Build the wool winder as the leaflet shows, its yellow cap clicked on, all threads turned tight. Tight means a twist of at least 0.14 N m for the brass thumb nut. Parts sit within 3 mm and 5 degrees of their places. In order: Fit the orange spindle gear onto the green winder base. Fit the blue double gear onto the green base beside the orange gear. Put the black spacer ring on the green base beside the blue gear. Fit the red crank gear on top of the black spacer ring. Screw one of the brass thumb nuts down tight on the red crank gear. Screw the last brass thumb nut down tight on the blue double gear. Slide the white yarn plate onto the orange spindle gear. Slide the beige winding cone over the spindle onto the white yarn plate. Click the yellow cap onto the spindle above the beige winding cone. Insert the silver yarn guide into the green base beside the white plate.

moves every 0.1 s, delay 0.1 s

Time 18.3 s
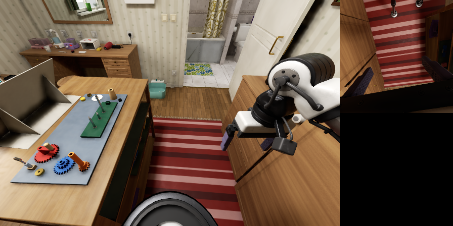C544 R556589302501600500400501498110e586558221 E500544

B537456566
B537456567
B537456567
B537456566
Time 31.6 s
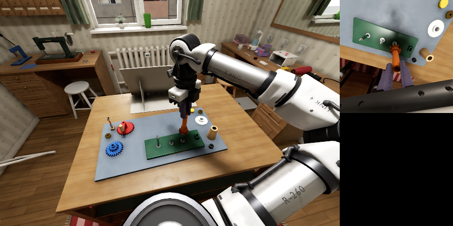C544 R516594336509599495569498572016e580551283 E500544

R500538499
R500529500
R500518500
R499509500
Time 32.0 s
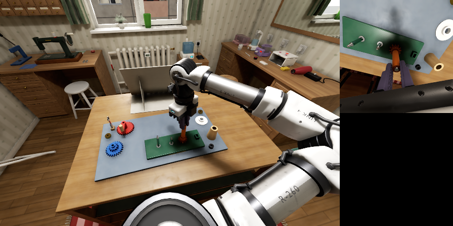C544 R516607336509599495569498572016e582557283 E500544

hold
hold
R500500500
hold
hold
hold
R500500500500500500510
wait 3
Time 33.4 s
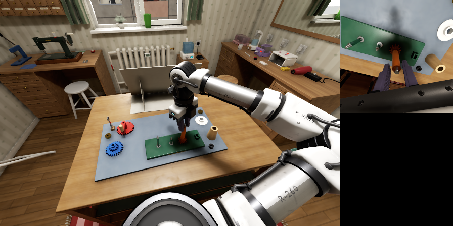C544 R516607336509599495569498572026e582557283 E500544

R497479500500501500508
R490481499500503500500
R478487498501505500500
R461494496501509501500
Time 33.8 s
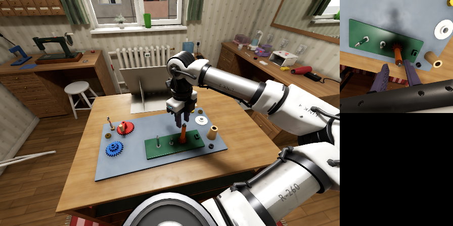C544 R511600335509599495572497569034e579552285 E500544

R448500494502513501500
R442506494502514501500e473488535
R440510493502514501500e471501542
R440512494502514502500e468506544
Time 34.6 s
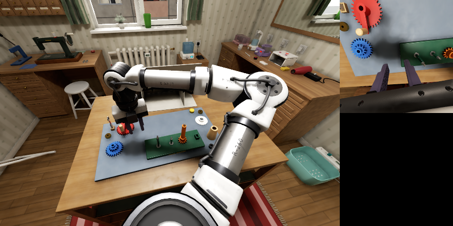C544 R462608329504600498594497534034e550551318 E500544

R445522494502513502500e453512531
R450526494502512502500
R460526495501510502500
R475523497501506501500
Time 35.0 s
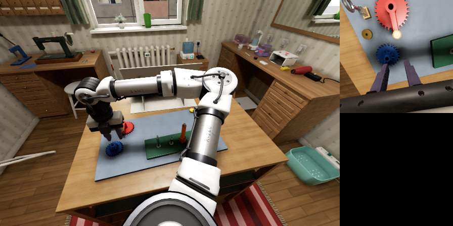C544 R441618326501600500599499517034e531554329 E500544

R488517500500503501500
R496508500
hold
R501500500501500500500
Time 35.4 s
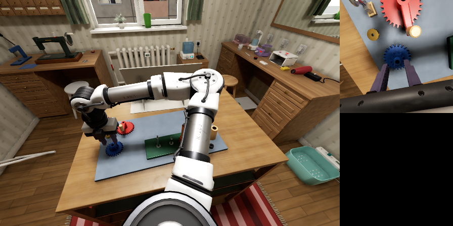C544 R437623325500600500599500514034e527556330 E500544

hold
hold
R501508500
R501516500
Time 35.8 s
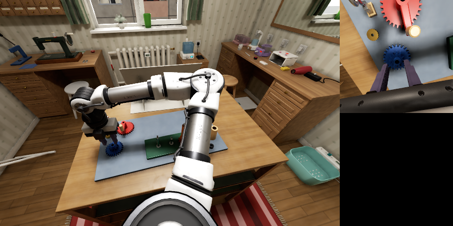C544 R438624325500600500599500514034e528556331 E500544

R501517500
R500512500
R500507500
hold
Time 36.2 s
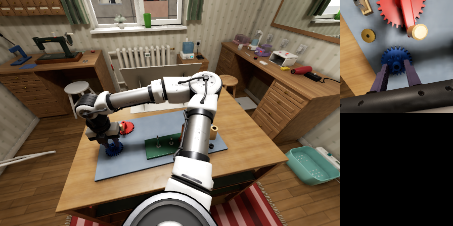C544 R438629325500600500599500514034e527558331 E500544

hold
R500499500500500500465
hold
hold
hold
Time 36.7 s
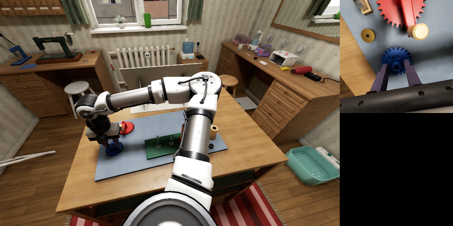C544 R438629325500600500599500514027e527558331 E500544

hold
hold
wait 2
R506485502500503500500
R514469504500506500500
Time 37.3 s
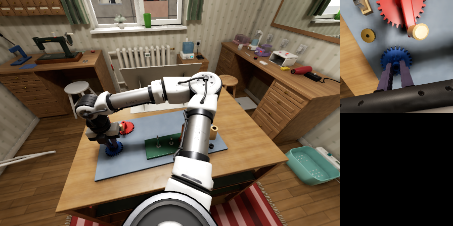C544 R438629325500600500599500514017e529557330 E500544

R529460507500513500500
R544460510500520500500e544486476
R553464512499524500500e551502475
R558470513499526500500e551504470
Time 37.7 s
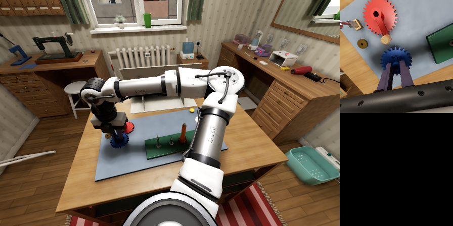C544 R452613329500600501600500491017e546553321 E500544

R561476512500527499500e550497462
R563480510500528499500e546494457
R564488508500529500500e544498453
R564497506500529500500e541501451
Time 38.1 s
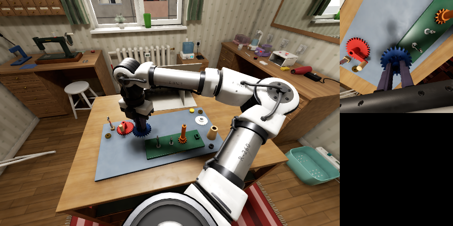C544 R479602335500600500587500452017e567552303 E500544

R556509500500525499500e534506456
R545519494499520499500
R527524491500512499500
R512522491500505500500
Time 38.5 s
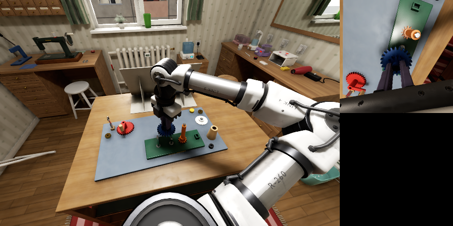C544 R501607334500600500566500425017e579555287 E500544

R503513495
R501504499
hold
R500500500
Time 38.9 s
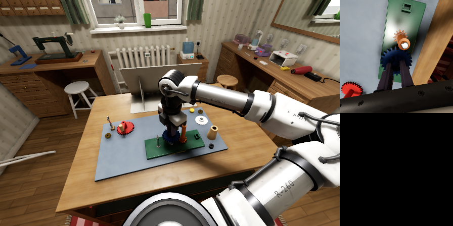C544 R503612332500600500564500423017e581556286 E500544

hold
R500503500
R500505499
R500507499
R500510500
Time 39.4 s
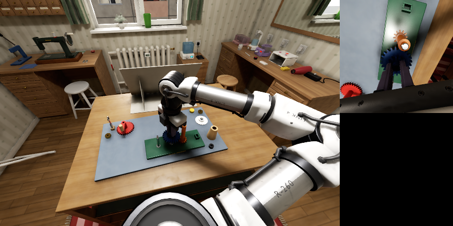C544 R503614332500600500564500423017e581557286 E500544

R500519500
R500527500
R500525500
R500517500
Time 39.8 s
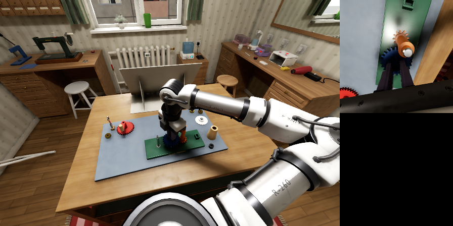C544 R503623332500600500564500423017e581561287 E500544

R500508499
R500503500
R500501500
hold
R500500500
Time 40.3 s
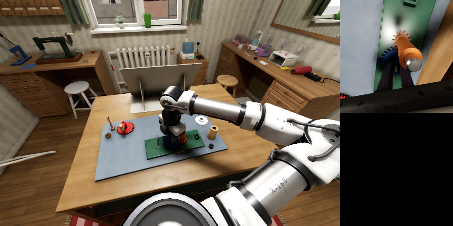C544 R503626332500600500564500423017e581562287 E500544

hold
hold
hold
R500500500500500500510
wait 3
R500499500
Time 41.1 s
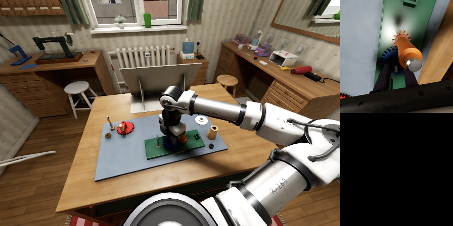C544 R503626332500600500564500423027e581562287 E500544

R500490500
R500477500
R502469500500497500500
R504468499500492500512
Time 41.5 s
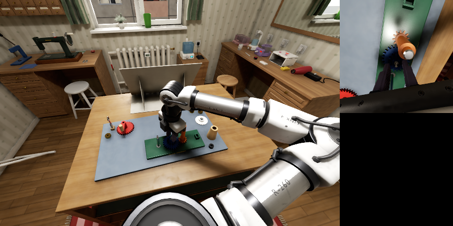C544 R503617332500600500566500425027e581558286 E500544

R509475497500482500500
R515484496500472500500
R520492495500466500500e511518486
R522497494500463500500e512523485
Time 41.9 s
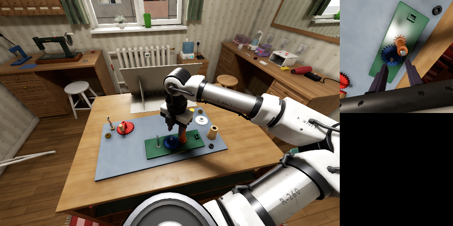C544 R509609331500600500589500454039e584561281 E500544

R524501493500461500500e511520481
R525503493500461500500e509506475
R528505493500461500500e509509473
R532508493500461499500e509505468
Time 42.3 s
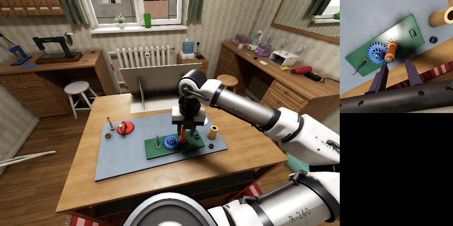C544 R520610328500600500600500510039e589567271 E500544

R539514493500465500500e509508461
R546519493500472500500
R549524497500483500500
R547527502
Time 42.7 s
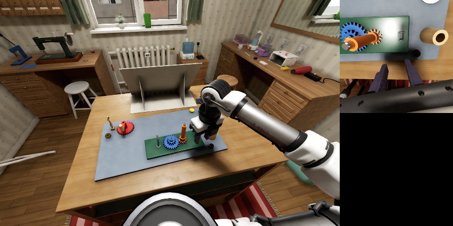C544 R539618326500600500587500549039e593574254 E500544

R534524508
R519518512
R508510509
R502503504
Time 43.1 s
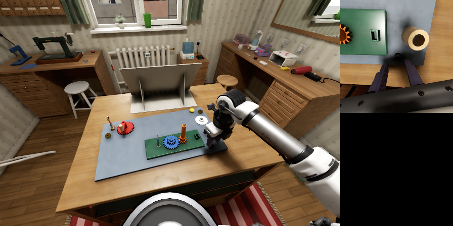C544 R549626330500600500587500550039e593579251 E500544

hold
hold
R499511501
R499522501
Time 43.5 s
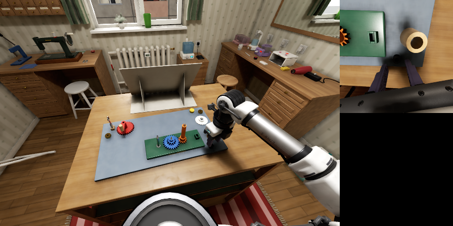C544 R549628330500600500587500549039e593579252 E500544

R500523501500499500500
R500517500
R500509500
hold
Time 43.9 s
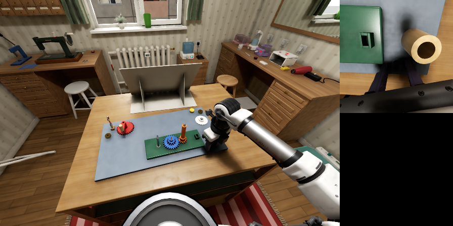C544 R549635331500600500587500550039e593583252 E500544

hold
R500499500500500500461
hold
R500500500
hold
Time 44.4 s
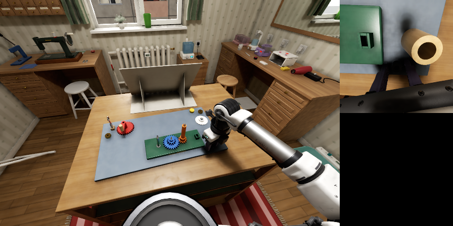C544 R549635331500600500587500550022e593583252 E500544

hold
hold
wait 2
R497484500500499500500
R493467499500496500500
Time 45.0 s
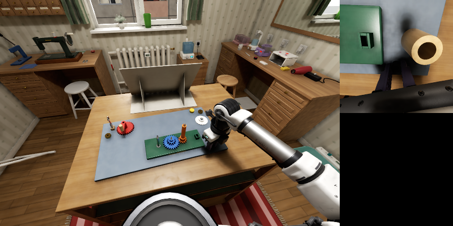C544 R548632330500600500586500551021e593582252 E500544

R481456497500488500500
R469453494500480500500e496463513
R457458493500473500500e494463520
R448465492500469500500
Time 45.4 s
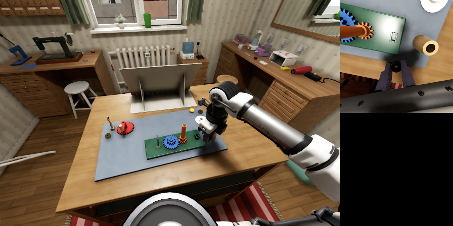C544 R536614328501600501569499572021e592568258 E500544

R442473493500465500500
R440480494499463500500
R437487495499462501500
R437494497499461501500
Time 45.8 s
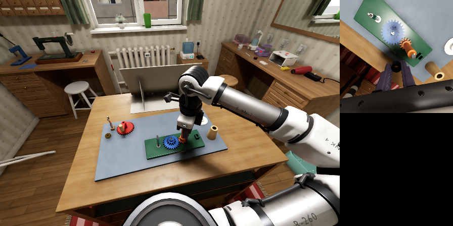C544 R510605325501600501522499597021e586562278 E500544

R441503502500464501500
R449511507500469500500
R466515511500479500500
R483515512500490501500
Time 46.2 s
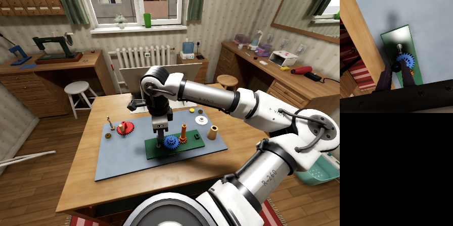C544 R489608327502600500477500597021e574563299 E500544

R495510507500497501500
R499504503
hold
hold
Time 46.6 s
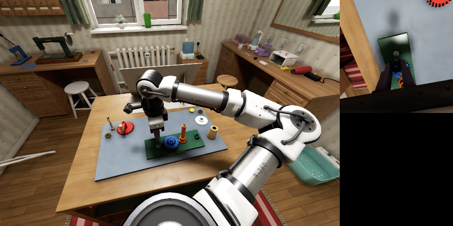C544 R488611329501600500474500597021e573564301 E500544

R501502500
R501505499
R501508499
R500510500
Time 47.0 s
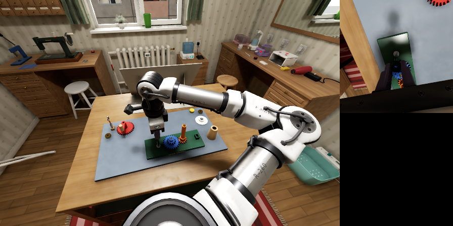C544 R488613328501600500474500597021e574565301 E500544

R500518500
R500527500
R500533500
R499536500
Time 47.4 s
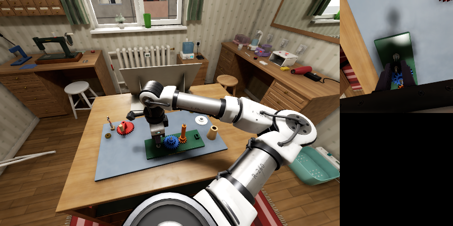C544 R488623329501600500475500597021e574570302 E500544

R499528500
R499517500
R499508500
hold
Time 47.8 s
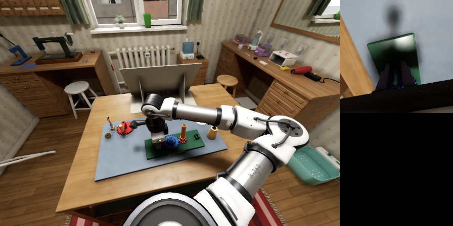C544 R488631329501600500475500597020e575574302 E500544

hold
R500500500
hold
hold
hold
R500500500500500500511
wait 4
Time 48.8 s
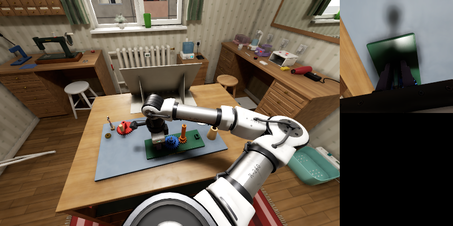C544 R488631329500600500474500597029e575574302 E500544

hold
R500499500
R499490500
R499477500
R500466500
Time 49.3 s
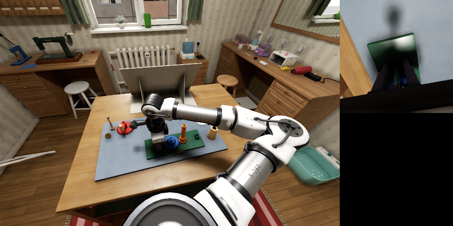C544 R488628328500600500474500597031e574572302 E500544

R500461500
R498464501500498500500
R495470503500495500508
R485477510500485500500
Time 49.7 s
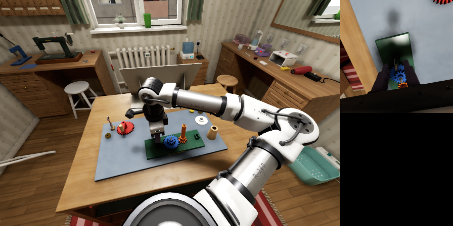C544 R487613329500600501472499596031e573564302 E500544

R473483517500474500500
R465489522499467500500
R461493524500463500500e464488531
R460496525500462500500e462489529
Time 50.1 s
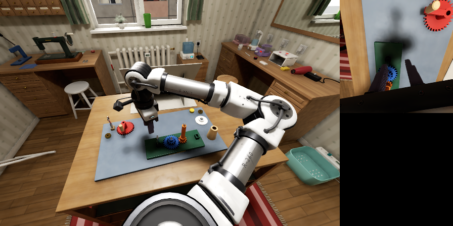C544 R475606336500600500437500578039e560562315 E500544

R460497525500462500500e461499529
R461500525500462500500
R461501525501462500500
R462504524501463500500
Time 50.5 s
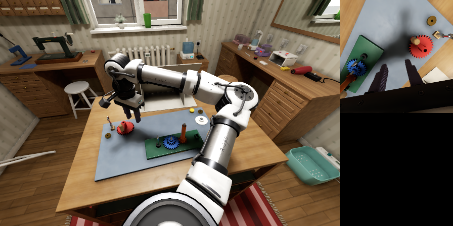C544 R458605347501600500405501531039e542563327 E500544

R464506522500465500500
R472509517500473500500
R482510511500482500500
R491507506501491501500
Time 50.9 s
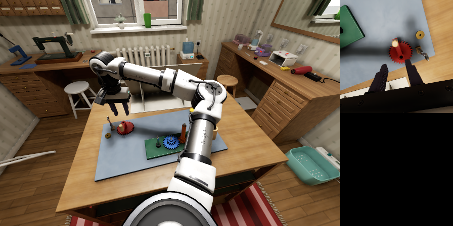C544 R444608355501600500401501486039e529566333 E500544

R497503502501497501500
hold
hold
R500514500
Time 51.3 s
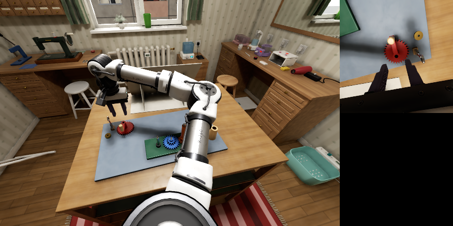C544 R442609356500600501402501481039e529567333 E500544

R500529500
R501539501
R500541500
R500533499
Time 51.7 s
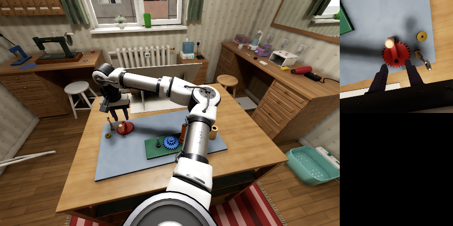C544 R442622356500600501402500481039e530574333 E500544

R500522500
R500511500
hold
hold
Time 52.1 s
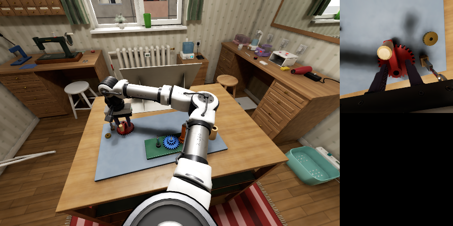C544 R442630356500600501402500481039e530577334 E500544

R500500500500500500461
hold
hold
hold
hold
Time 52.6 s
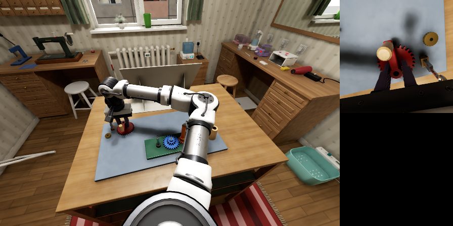C544 R442630356500600501402500481021e530577334 E500544

hold
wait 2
R506487497500506500500
R514474492500513500500
R525466485500523500500
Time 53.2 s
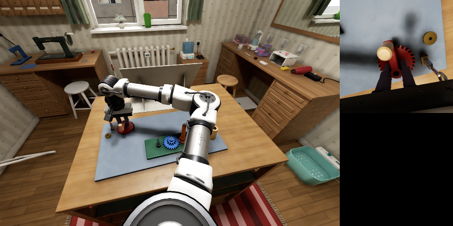C544 R445625354500600501400500490021e533574332 E500544

R533466479500532500500
R538468476500536500500
R539471475499538500500
R539475475499538500500
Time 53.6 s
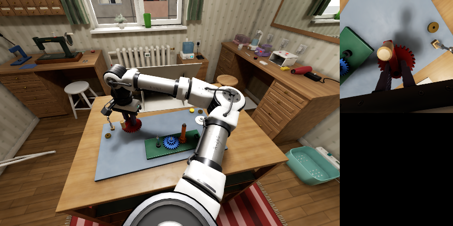C544 R461611345500600501408500540021e548566324 E500544

R539478475500538500500
R540480476500538500500
R539483476499537500500
R536490478499534500500
